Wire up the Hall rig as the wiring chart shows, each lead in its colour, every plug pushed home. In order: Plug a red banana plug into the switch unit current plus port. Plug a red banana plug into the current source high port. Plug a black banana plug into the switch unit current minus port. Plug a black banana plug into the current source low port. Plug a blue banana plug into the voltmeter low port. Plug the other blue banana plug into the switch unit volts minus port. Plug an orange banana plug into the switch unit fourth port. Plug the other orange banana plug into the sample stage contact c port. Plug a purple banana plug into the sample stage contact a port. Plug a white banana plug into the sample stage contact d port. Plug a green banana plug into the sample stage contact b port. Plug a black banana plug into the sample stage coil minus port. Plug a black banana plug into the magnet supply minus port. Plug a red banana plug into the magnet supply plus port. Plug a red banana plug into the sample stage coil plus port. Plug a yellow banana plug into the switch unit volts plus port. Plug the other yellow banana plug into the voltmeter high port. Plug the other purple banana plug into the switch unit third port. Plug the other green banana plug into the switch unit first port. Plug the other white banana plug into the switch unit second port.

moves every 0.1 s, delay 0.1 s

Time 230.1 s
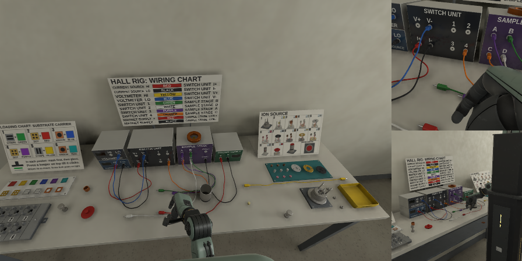C542 R470694327450587500502501600010t519535649i521577650m508552589r487548579e514669214 E586542

R477511509
R477514508
R483515505
R491515501
R496512500
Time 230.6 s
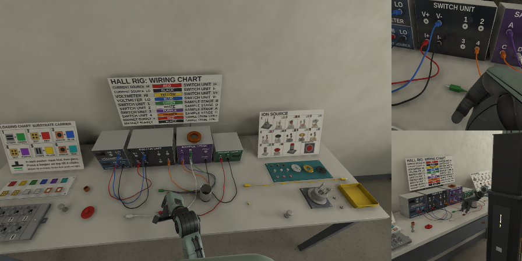C542 R459701330450587500502502600010t519535649i521577650m508552589r487548579e515669219 E586542

R499508501
R500505505
R501501510
R501499513
R500500514
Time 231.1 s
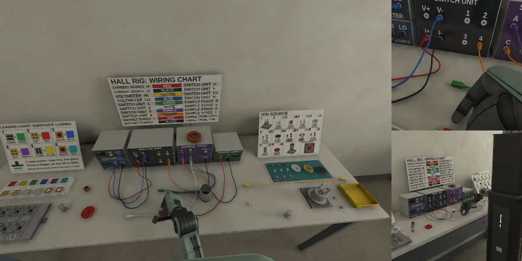C542 R458705333450587500502501600010t519535649i521577650m508552589r487548579e514670221 E586542

R500500513
R501499511
R503502504
R504503498
R503503496
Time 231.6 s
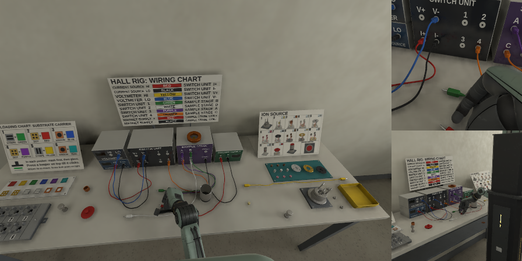C542 R459705338450587500502502600010t519535649i521577650m508552589r487548579e513670226 E586542

R501503498
R500504499
Rt499500500
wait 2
Rt499503500i500497500
Rt499505500i500496500
